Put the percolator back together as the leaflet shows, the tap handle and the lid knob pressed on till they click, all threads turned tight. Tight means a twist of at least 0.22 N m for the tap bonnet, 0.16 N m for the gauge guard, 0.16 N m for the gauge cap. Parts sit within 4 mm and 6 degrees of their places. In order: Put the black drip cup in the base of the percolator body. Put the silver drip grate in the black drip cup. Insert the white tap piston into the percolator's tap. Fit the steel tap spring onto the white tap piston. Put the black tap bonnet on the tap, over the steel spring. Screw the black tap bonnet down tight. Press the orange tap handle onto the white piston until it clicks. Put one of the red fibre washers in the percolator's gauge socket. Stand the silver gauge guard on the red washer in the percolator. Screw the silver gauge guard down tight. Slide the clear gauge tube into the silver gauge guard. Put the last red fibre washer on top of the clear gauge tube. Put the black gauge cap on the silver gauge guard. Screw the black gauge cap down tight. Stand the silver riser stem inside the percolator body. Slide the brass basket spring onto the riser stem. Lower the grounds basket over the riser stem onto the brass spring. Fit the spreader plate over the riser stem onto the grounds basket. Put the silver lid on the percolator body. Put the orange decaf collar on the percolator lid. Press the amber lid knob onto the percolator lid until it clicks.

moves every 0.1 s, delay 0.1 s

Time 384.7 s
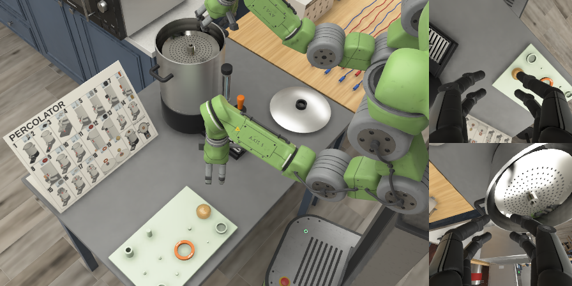C554 R507718528477588541412500452034t519475647i518525646m482525646r482475646e583704483 L509773428499600500496499400054t518535646i518465647m482465647r482535646e574719388

R549510517484501491500 L541520530501492499500
R545521516484500490500 L540520530501492499500
R541531514485500491500 L540520531501493499500
R537538511486500492500 L539519530501494499500
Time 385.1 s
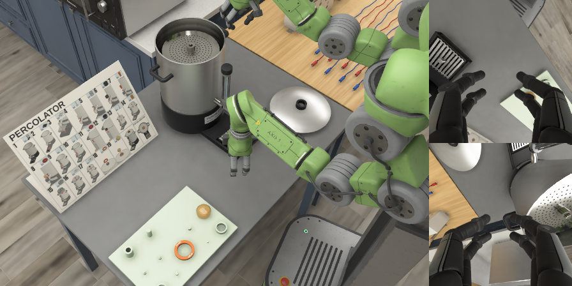C554 R526724535488597521412500453034t519475647i518525646m482525646r482475646e592701489 L526781440500600499508499400054t518535646i518465647m482465647r482535646e581721386

R534542508489500493500 L536519527501495499500
R533543507491500494500 L529519521501496500500
R533543506492500495500 L520517515
R530542504494500497500 L511512508501499499500
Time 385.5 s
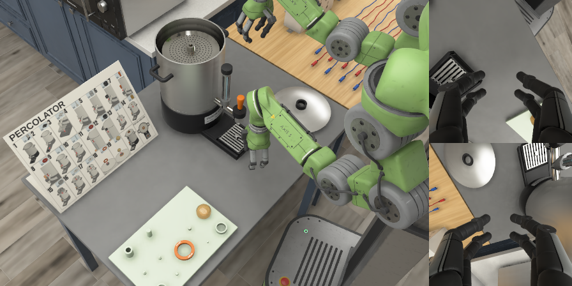C554 R540741538497600506412500452034t519475647i518525646m482525646r482475646e599706492 L539790451499600500514500401054t518535646i518465647m482465647r482535646e582722387

R527542502495500498500 L505506503
R520537501497501498500
R512531501
R506520500
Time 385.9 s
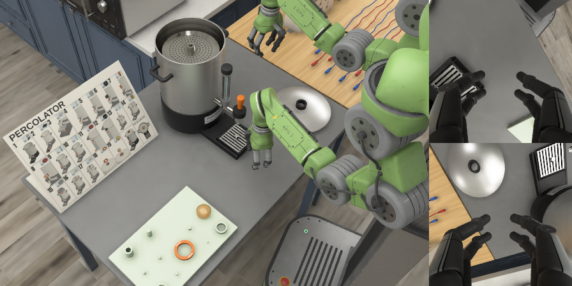C554 R550757540500600500412500453034t519475647i518525646m482525646r482475646e606715491 L541792453500600500515500401054t518535646i518465647m482465647r482535646e582723388

R503509499
hold
hold
hold
L500499499
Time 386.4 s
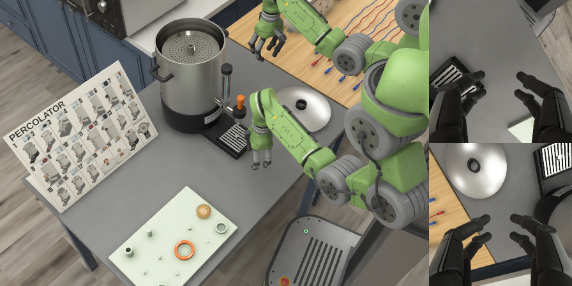C554 R551761540500600500412500453034t519475647i518525646m482525646r482475646e607718490 L541792453501600500515500401054t518535646i518465647m482465647r482535646e582723387

R500499499
R499499499 L500500500
L500500500
hold
hold
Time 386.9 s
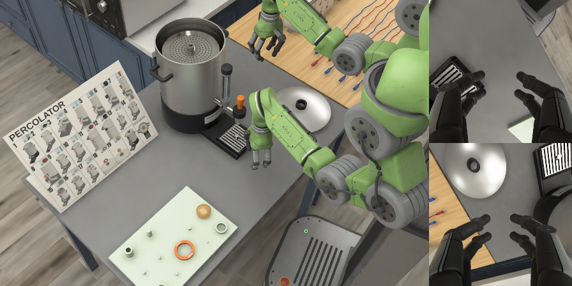C554 R551761540500600500412500453034t519475647i518525646m482525646r482475646e607718490 L541792453501600500515500401054t518535646i518465647m482465647r482535646e582723388

hold
B500499496
B499495485
R501500499 B497490470
B495486456
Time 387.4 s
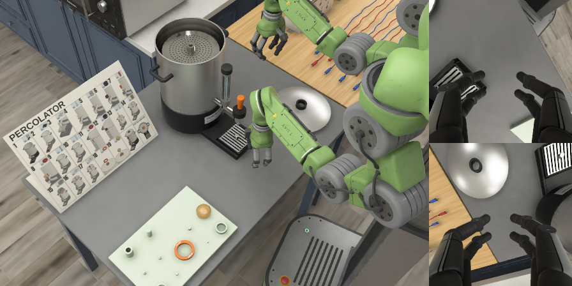C554 R554761542500600501410501456034t519475647i518525646m482525646r482475646e608718491 L542792455501600501512500401054t518535646i518465647m482465647r482535646e582723389

B493482443
B492478434
B491476426
B491475423
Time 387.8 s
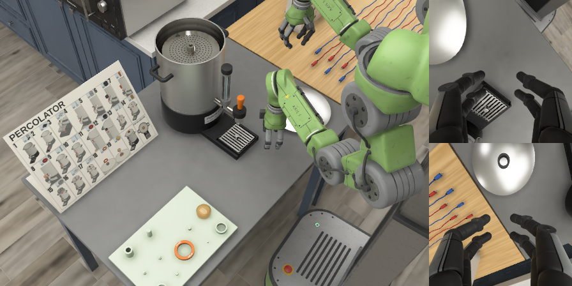C554 R583761558500600500404500471034t519475647i518525646m482525646r482475646e626718498 L556792475501600500495500400054t518535646i518465647m482465647r482535646e584723401

B491476423
B491476426
B492479432
B493481442
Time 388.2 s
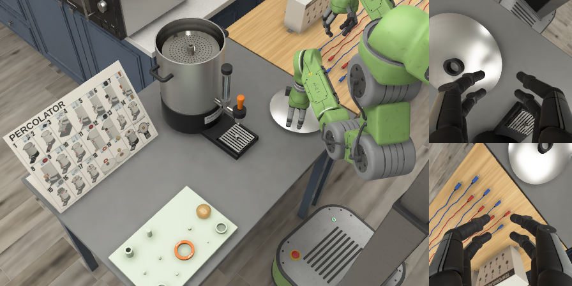C554 R622761571500600500400500492034t519475647i518525646m482525646r482475646e651718503 L579792495501600500474500403054t518535646i518465647m482465647r482535646e590723417

B495486455
B497490469
B499495484
hold
